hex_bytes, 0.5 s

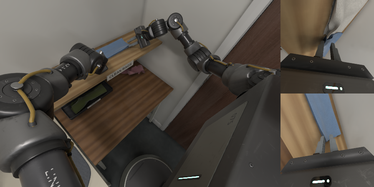R 3 508 720, -70 68 23, -44 -66 60, 15. L -162 509 541, -19 64 74, -61 -67 42, 21. Camera 868, 11 82 56, 99 -13 0

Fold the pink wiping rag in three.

8B083367A78E84F834BCA7BB8506557FC7C5809C59
